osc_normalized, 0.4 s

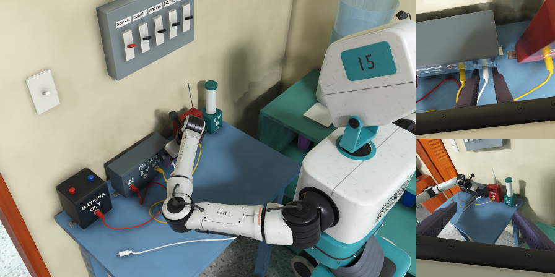R 301 -324 394, 58 71 -39, 60 -70 -39, 128. L 619 182 51, 44 4 -90, 8 -100 0, 27. Base. Camera -209 812 1111, 52 -52 -68, -69 -72 1

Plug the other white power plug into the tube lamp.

[0.000, 0.000, 0.000, 0.000, 0.000, 0.000, -1.00, -0.199, 0.188, 0.214, 0.000, -0.005, 0.090, 0.57, 0.000, 0.000, 0.000]
